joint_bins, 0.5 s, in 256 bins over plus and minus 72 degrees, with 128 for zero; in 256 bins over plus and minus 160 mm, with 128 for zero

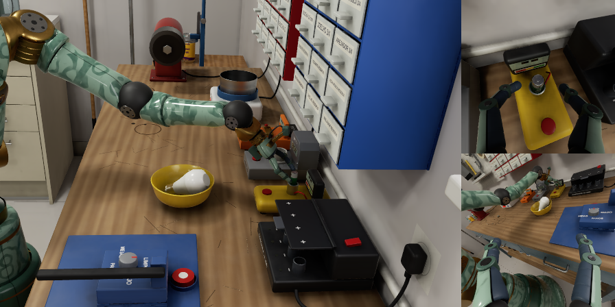R joints 15 42 1 121 109 -74 63, 338 -120 200, 16 95 -28, 91 -25 -32, 83, tips 0 -50 96, 0 49 97. L joints 55 29 -7 45 15 -51 102, 594 428 85, 67 31 -67, 42 -91 0, 43, tips 0 30 96, 0 -24 97. Torso joints 447. Camera 1044 -373 585, -54 71 -45, 77 63 6

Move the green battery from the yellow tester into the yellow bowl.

128 128 128 128 128 128 128 255 128 128 128 128 128 128 131 127 127 122 128 132 127 127 128 123 128 128 130 128 128
